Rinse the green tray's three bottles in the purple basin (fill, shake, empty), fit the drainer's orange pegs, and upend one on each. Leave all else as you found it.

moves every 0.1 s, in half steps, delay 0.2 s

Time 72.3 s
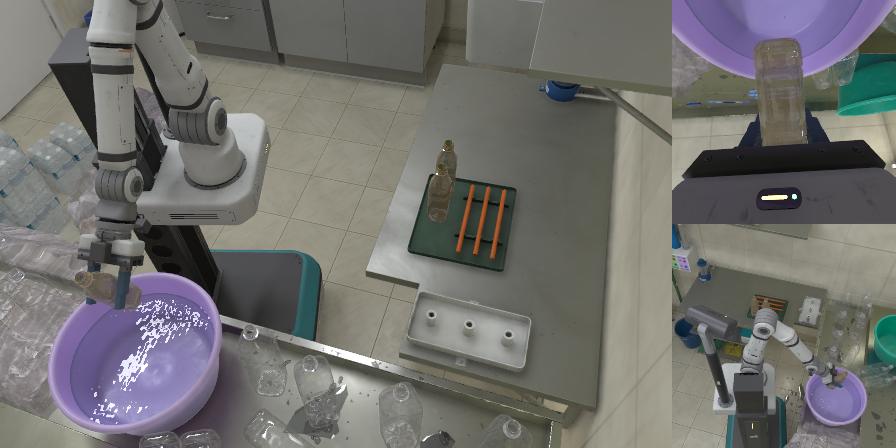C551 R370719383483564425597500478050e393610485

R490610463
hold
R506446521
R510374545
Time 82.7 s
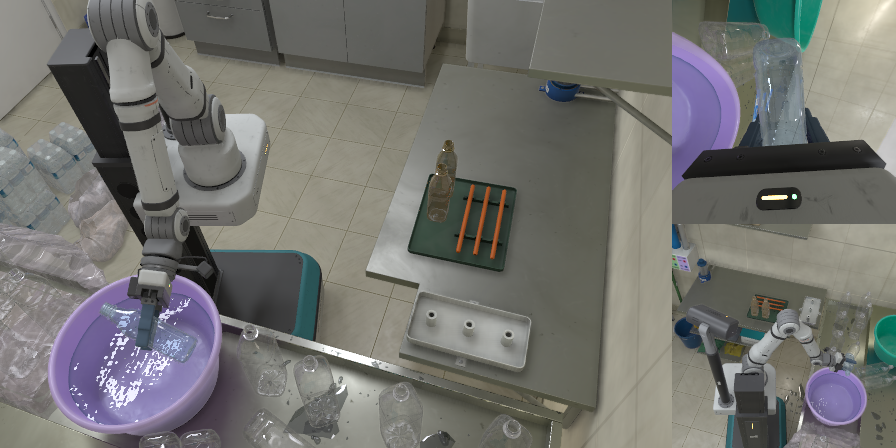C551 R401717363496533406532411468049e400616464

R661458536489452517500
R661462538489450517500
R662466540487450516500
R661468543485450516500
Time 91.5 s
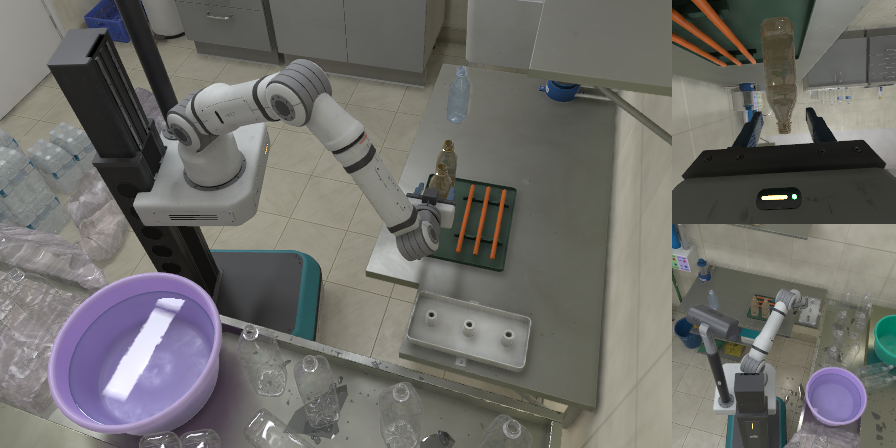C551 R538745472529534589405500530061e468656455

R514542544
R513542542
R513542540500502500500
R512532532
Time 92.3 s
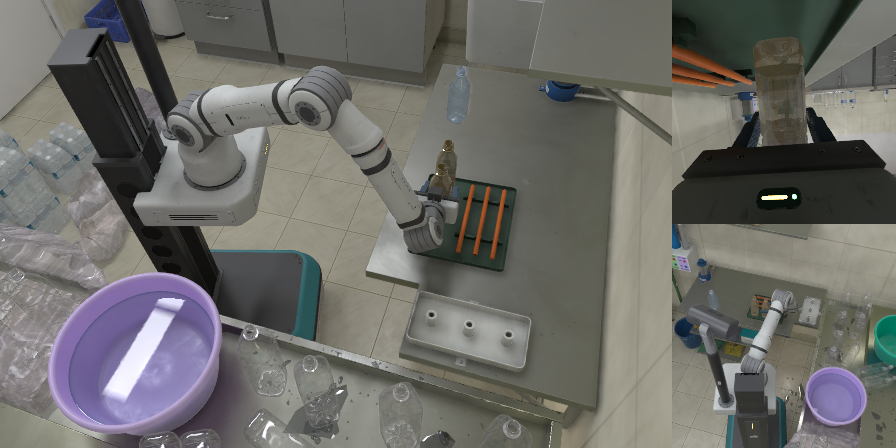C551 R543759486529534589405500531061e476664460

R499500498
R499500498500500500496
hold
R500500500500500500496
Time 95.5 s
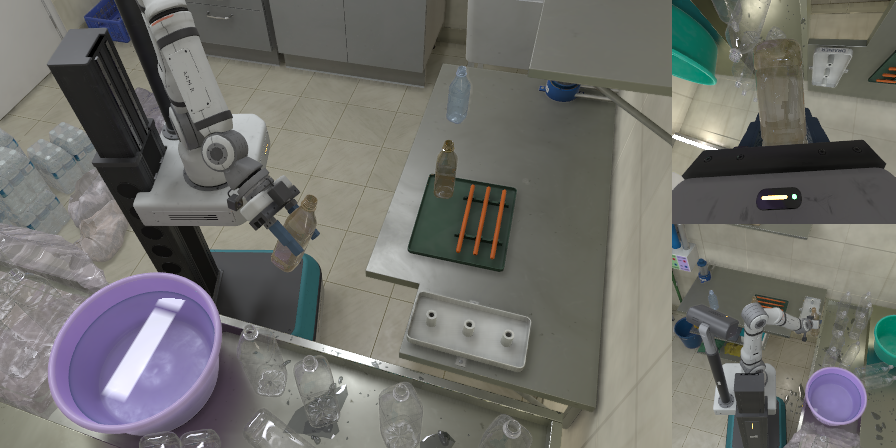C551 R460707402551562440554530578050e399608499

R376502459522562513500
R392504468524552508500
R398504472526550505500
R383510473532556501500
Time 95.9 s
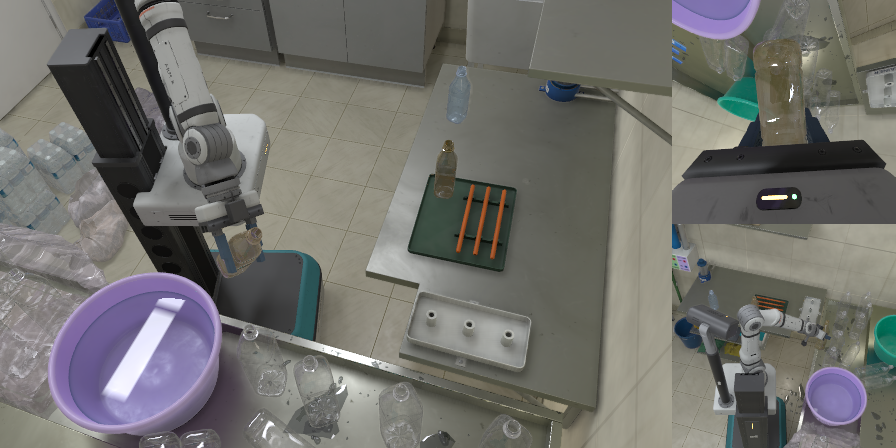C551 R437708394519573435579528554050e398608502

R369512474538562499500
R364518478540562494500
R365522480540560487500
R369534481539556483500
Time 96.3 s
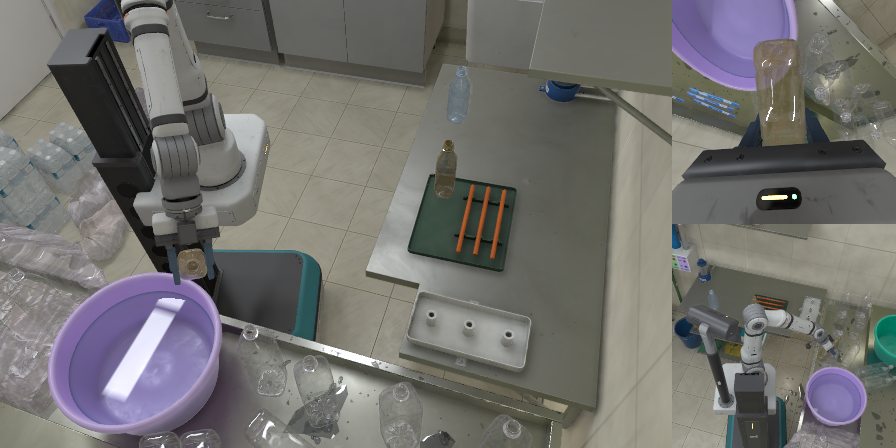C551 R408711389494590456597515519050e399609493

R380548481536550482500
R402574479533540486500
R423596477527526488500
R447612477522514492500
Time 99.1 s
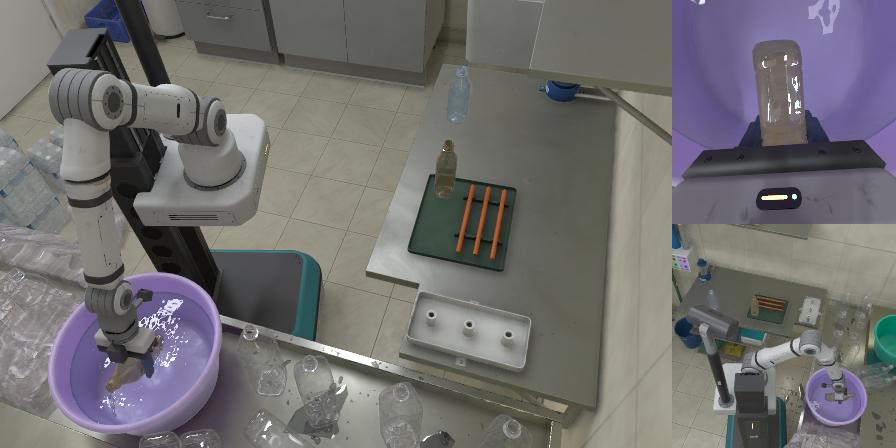C551 R368769374492594466598500478050e383633439

R500382506445500512500
R502392512450500510500
R502420512465500509500
R503438514479500506500
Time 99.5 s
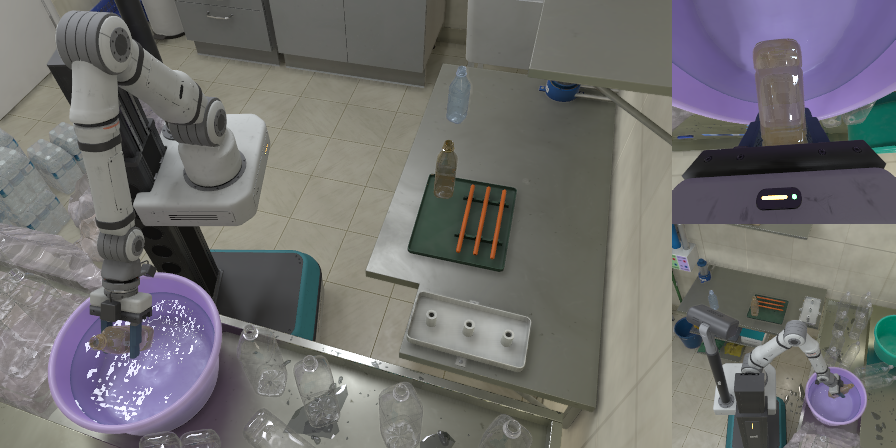C551 R368745375485572432598500478050e387620457

R506406528
R510364545
R510390539
R505462513
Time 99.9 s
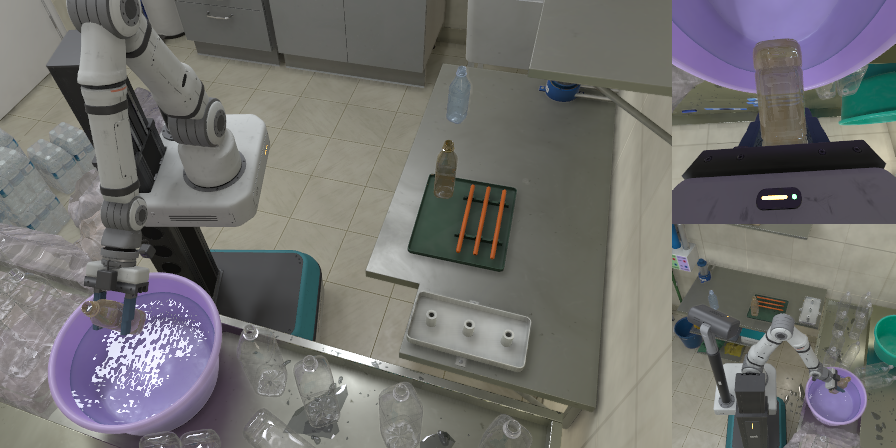C551 R370725380483565426598500478050e392612478

R494560472500500500500
R489624453
R490610463
R497546486
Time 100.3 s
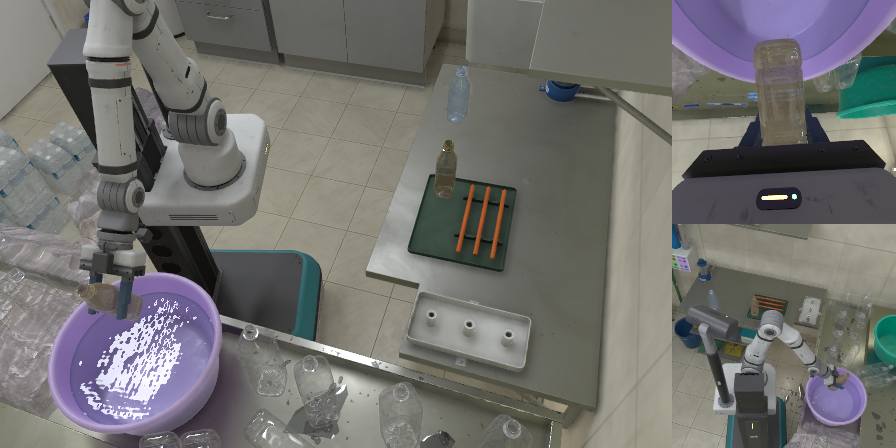C551 R369732378483564425598500478050e390615469

R506448521
R510374545
R509382541
R504444522
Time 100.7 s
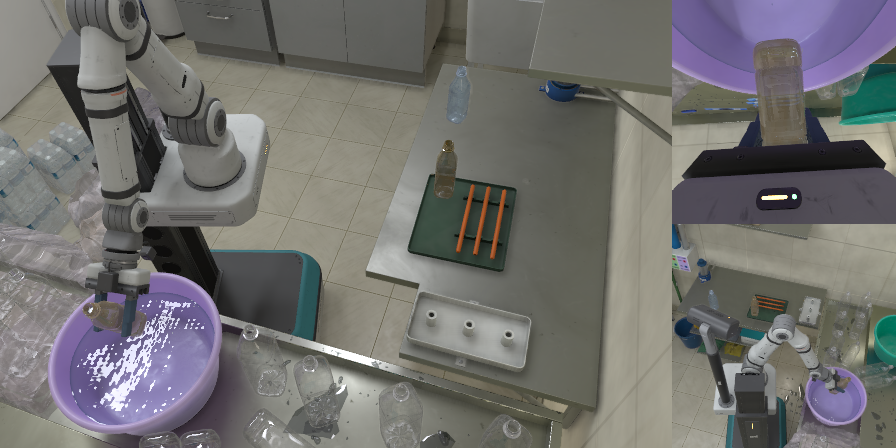C551 R370726379483564425598500478050e391612476

R495542481
R490618455
R491618459
R497560480
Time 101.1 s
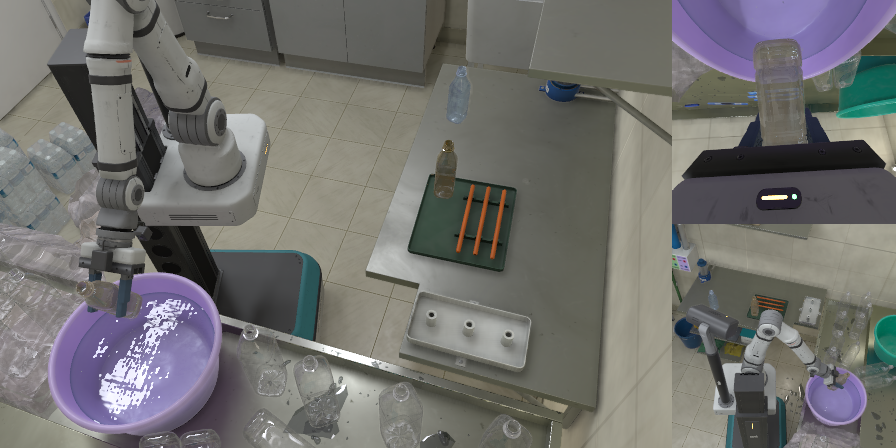C551 R369730378483564425598500478050e390614471

R504466516
R510384543
R510376545
R505430526
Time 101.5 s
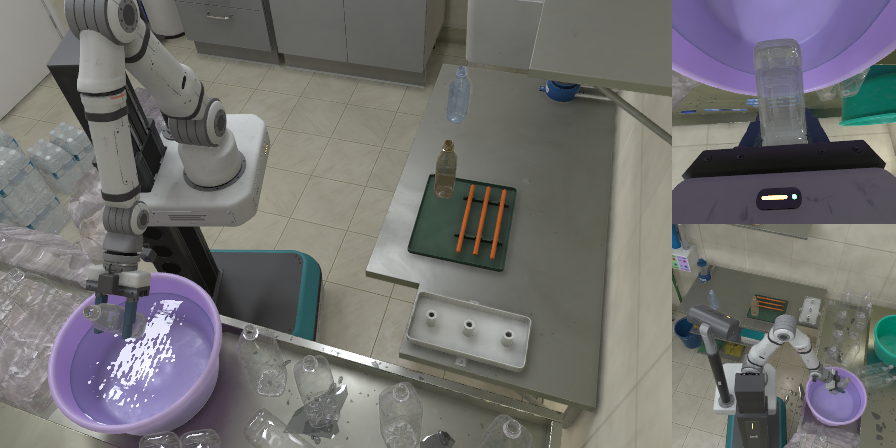C551 R369732377483564425598500478050e389616465

R498522488
R491604459
R490622457
R495574476
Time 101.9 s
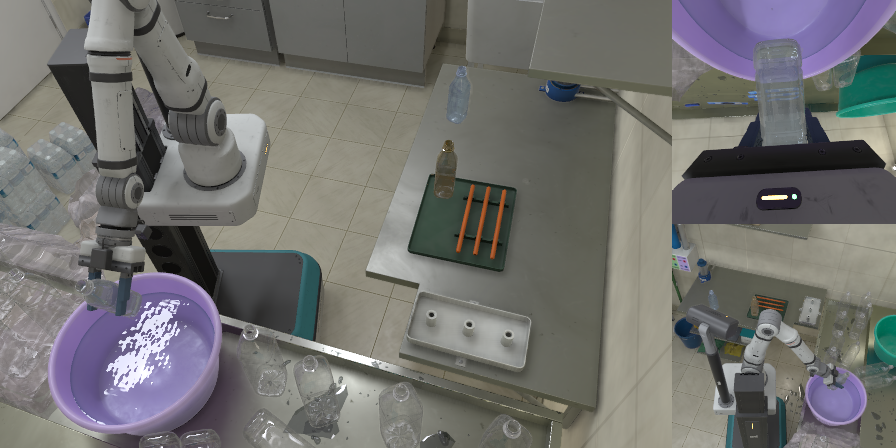C551 R369729379483564425598500478050e391613473

R503486507
R510398537
R511370547
R506416532
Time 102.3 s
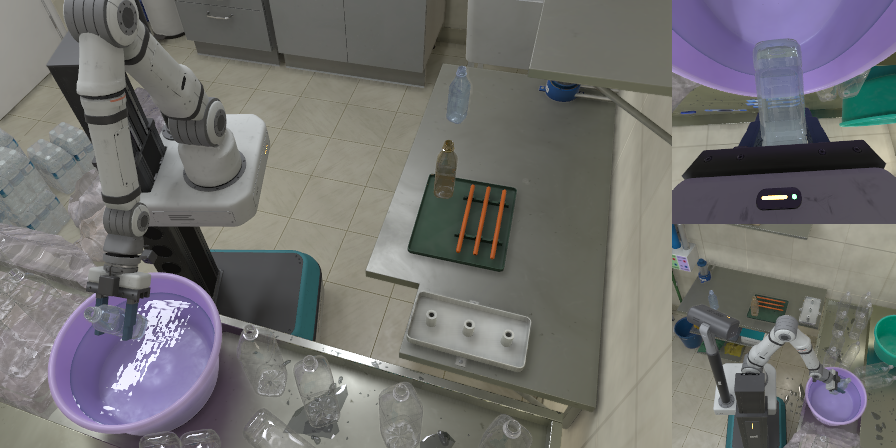C551 R369730378483564425598500478050e390613472

R499500498
R492592462
R490626455
R494586472
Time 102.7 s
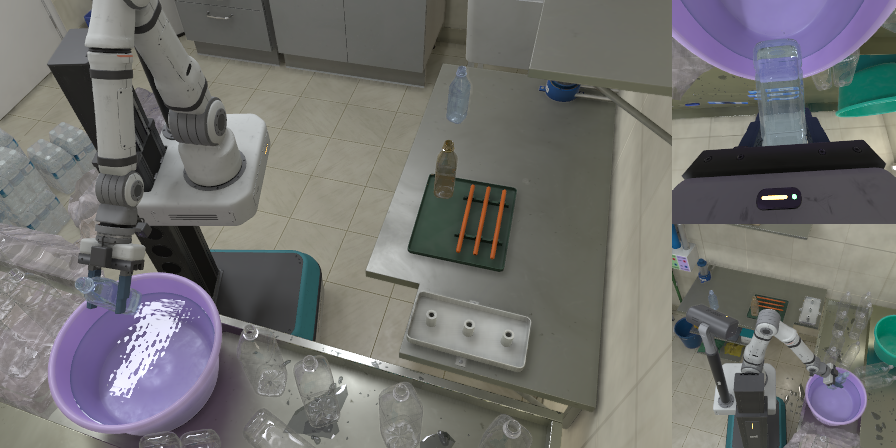C551 R369727379483564425598500478050e391613475

R498526494
hold
hold
hold
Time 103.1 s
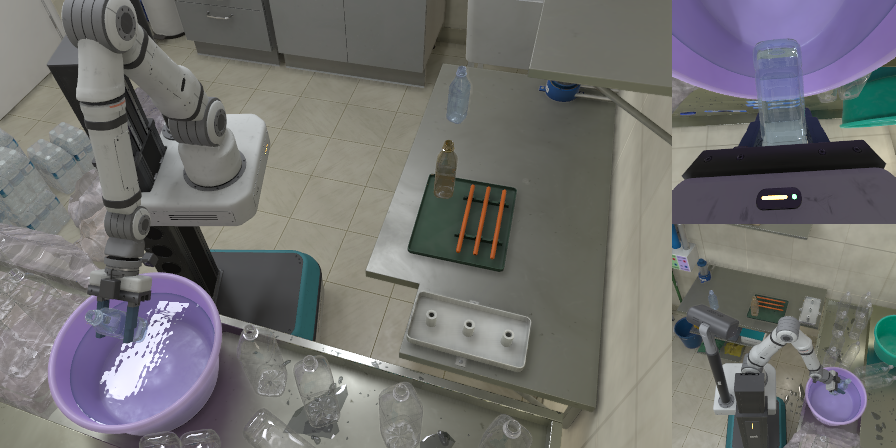C551 R369738376483564425598500478050e388618462

hold
hold
R502498495497506493500
R505498490493512486500
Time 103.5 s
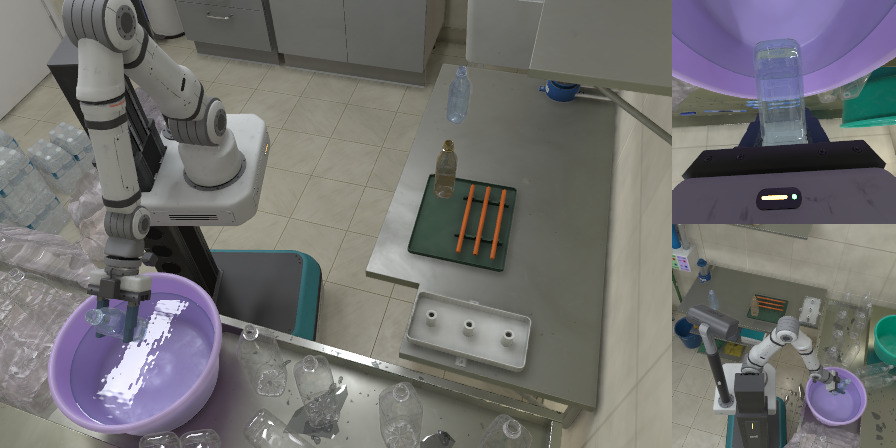C551 R369738376483564425598500478050e388618462

R508498480486522473500
R508498471480532458500
R511498462473542444500
R514496456469548435500
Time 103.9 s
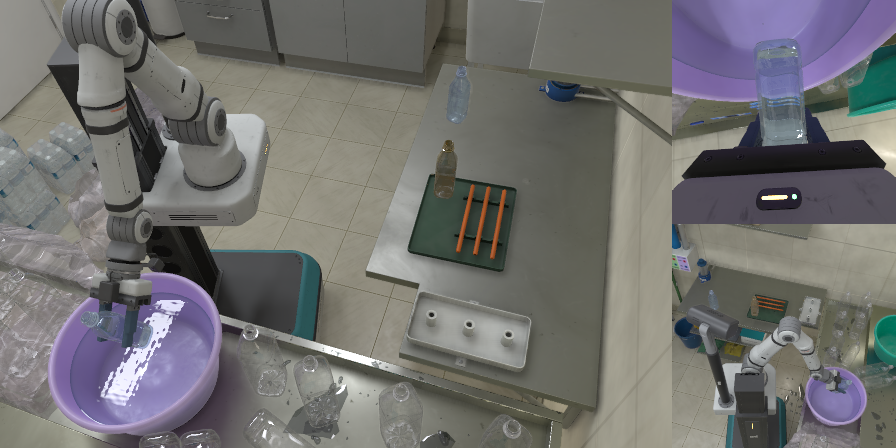C551 R370738371483560422591479464050e388619458

R516496458466550427500
R517496460463548424500
R518496461462546422500
R516496462464542421500
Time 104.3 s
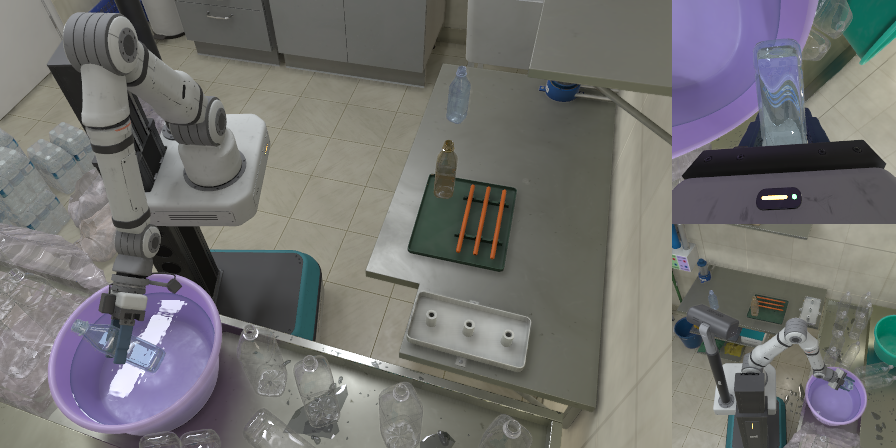C551 R373738362481549415550430449050e389624450

R512496470466538425500
R506496476465534428500
R499494481463530424500
R494494485462528420500
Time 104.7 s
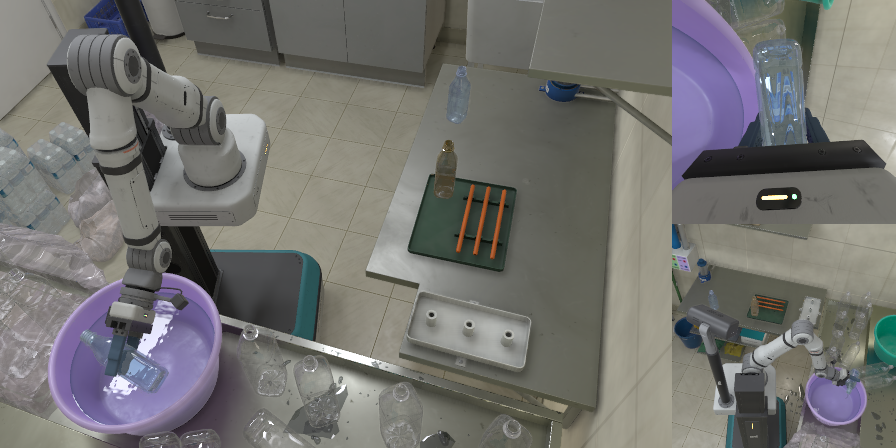C551 R376738355479537409489407465050e391629442

R492494490461526418500
R493494492461524418500
R494494496465518428500
R495494498471512440500
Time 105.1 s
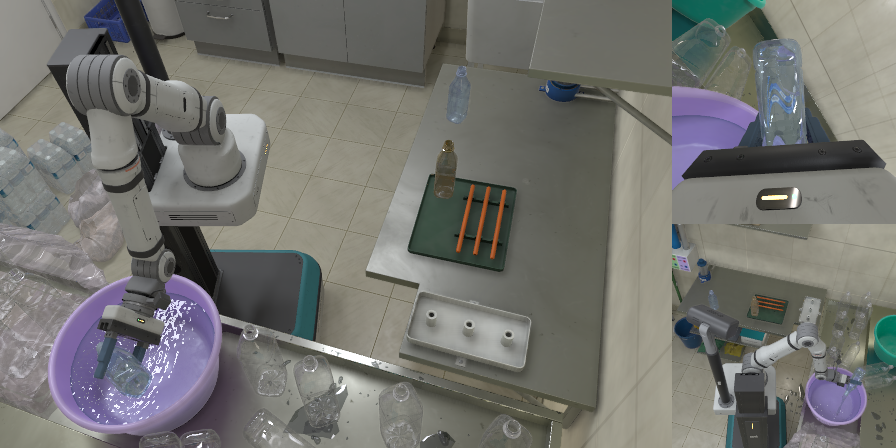C551 R374737352479523405434425497050e390634436

R496494500480508456500
R497496499488504473500
R500498500493502488500
hold
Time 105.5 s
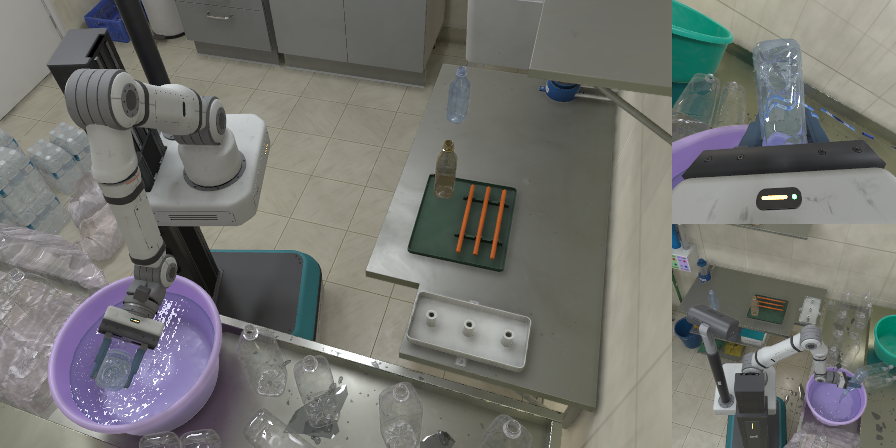C551 R373736352478515404413452512050e389637433

hold
hold
hold
hold
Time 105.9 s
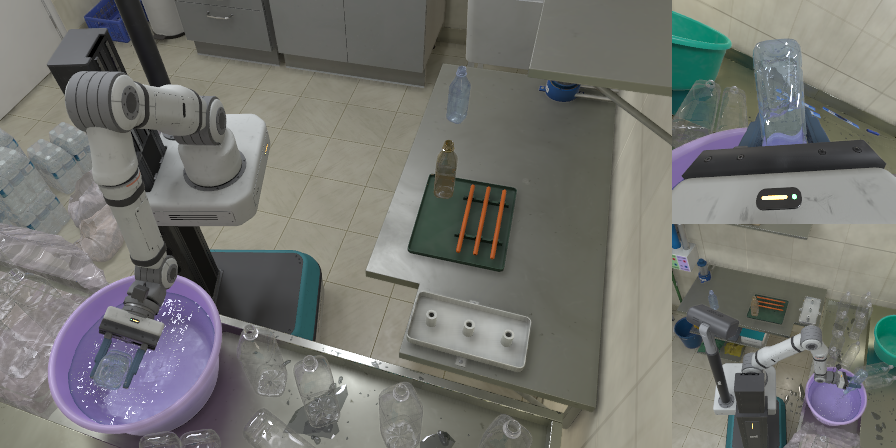C551 R373736352478514403412454513050e389637433

hold
hold
hold
hold
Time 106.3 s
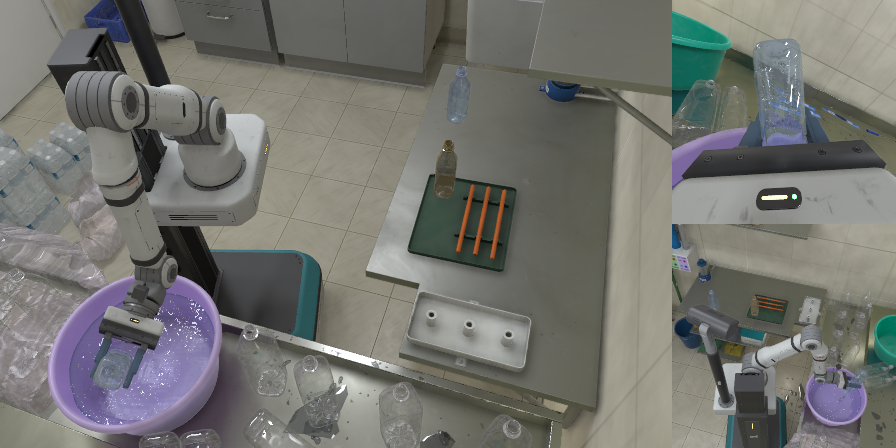C551 R373736352478514403412454513050e389637433

hold
hold
hold
hold
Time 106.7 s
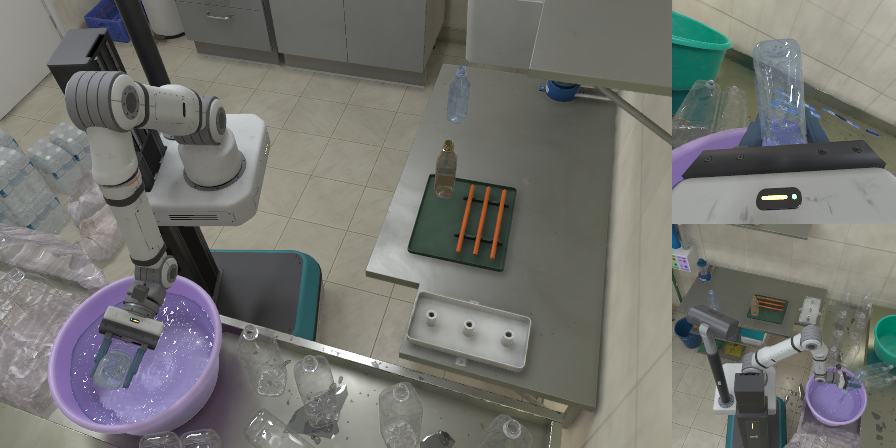C551 R373736352478514403412454513050e389637433

hold
hold
hold
hold
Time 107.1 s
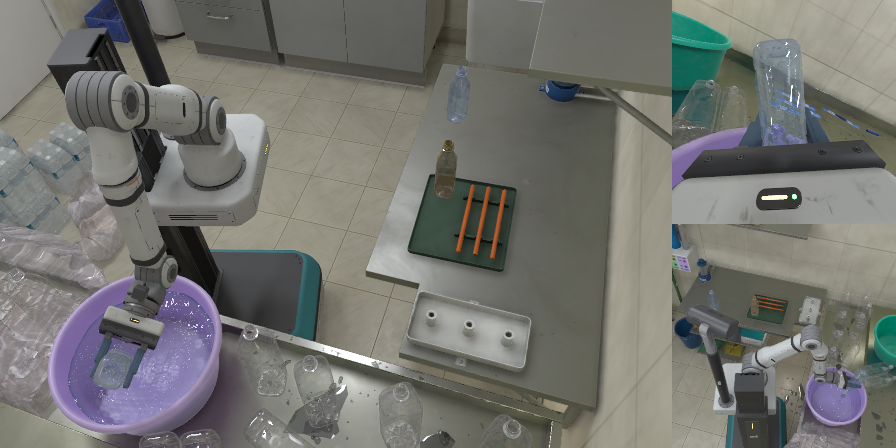C551 R373736352478514403412454513050e389637433

hold
hold
hold
hold
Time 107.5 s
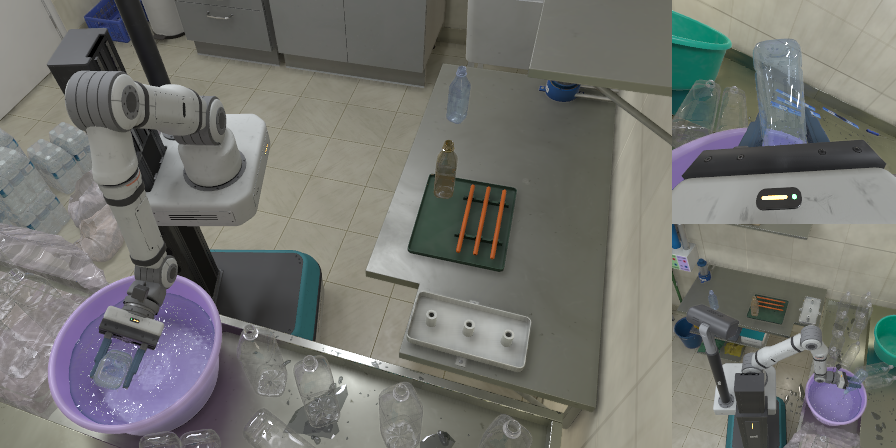C551 R373736352478514403412454513050e389637433

hold
hold
hold
hold
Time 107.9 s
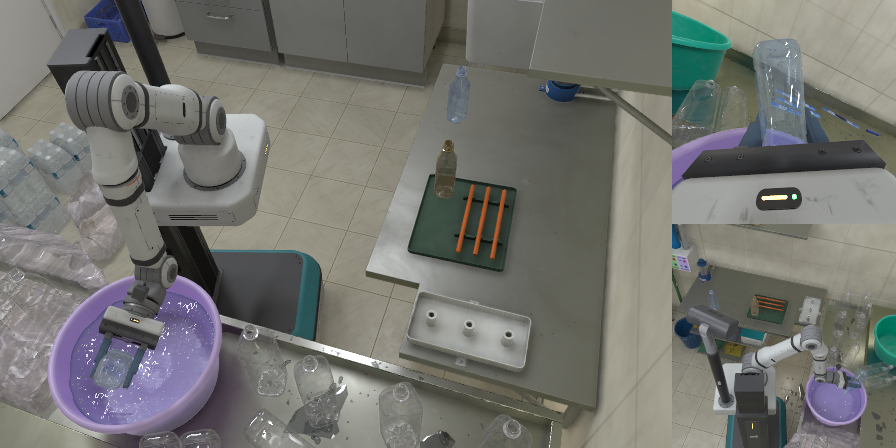C551 R373736352478514403412454513050e389637433

hold
hold
hold
hold
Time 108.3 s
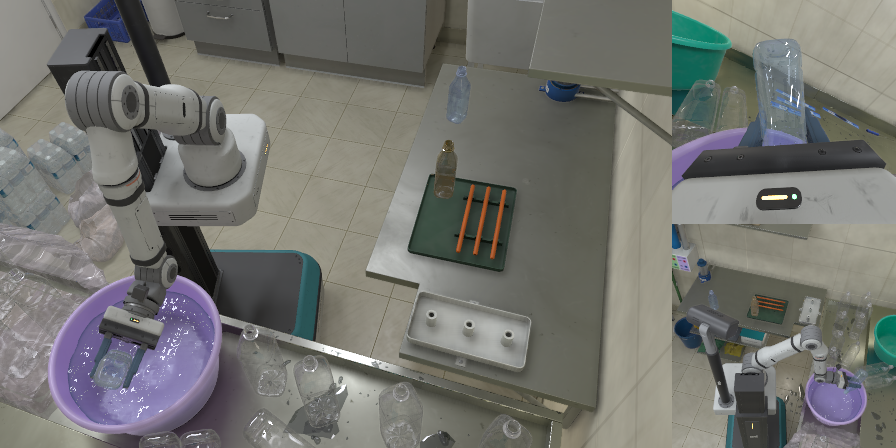C551 R373736352478514403412454513050e389637433

hold
hold
hold
hold
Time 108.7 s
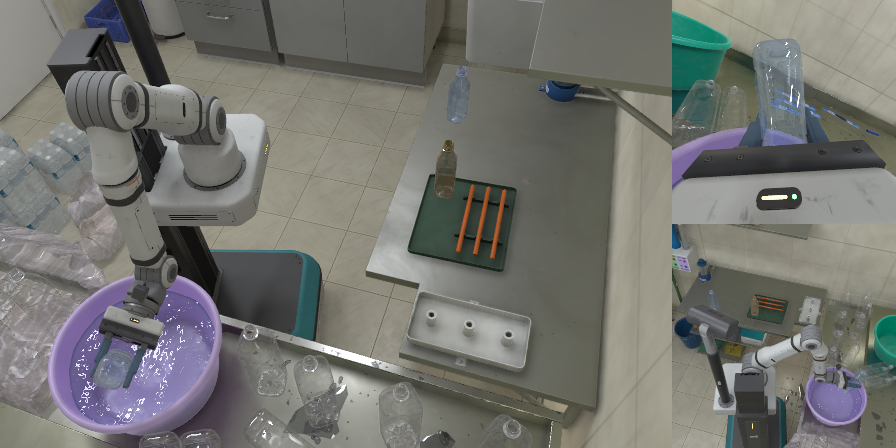C551 R373736352478514403412454513050e389637433

hold
hold
hold
hold
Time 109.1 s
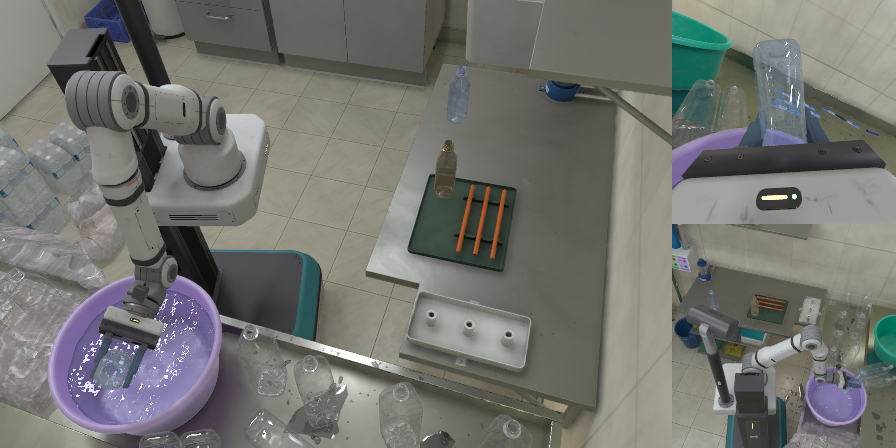C551 R373736352478514403412454513050e389637433

hold
hold
hold
hold
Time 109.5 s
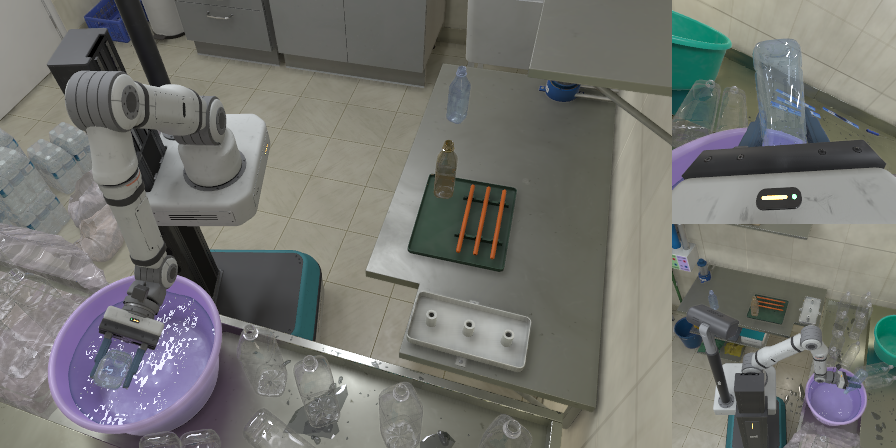C551 R373736352478514403412454513050e389637433

hold
R500498500503498509500
R503496501510496520500
R505492502517494539500
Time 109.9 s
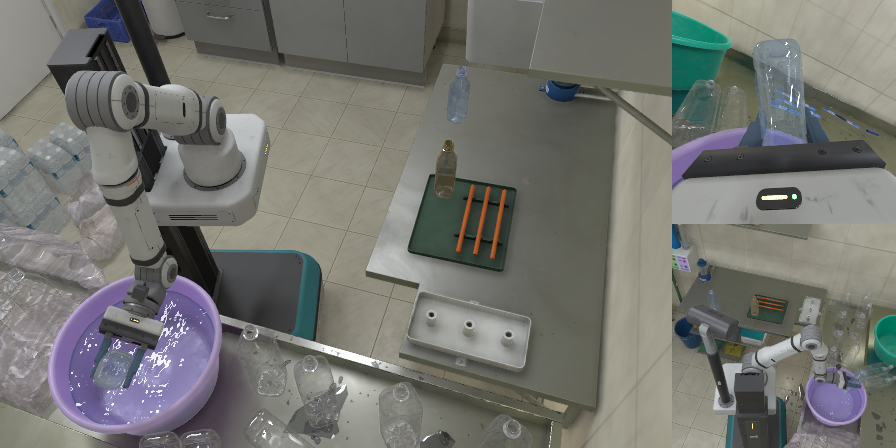C551 R373736352478514403413451512050e389637433

R510488503523492556500
R513484506532486574500
R514484510538480584500
R518482513540474590500
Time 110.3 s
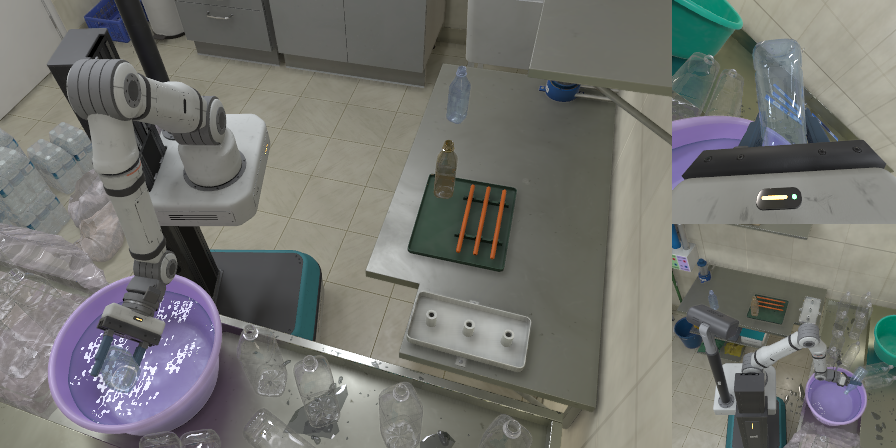C551 R375734352478520405432426500050e390634436

R525476514538470590500
R547456523529466583500
R574438532520460570500
R606432533506458549500
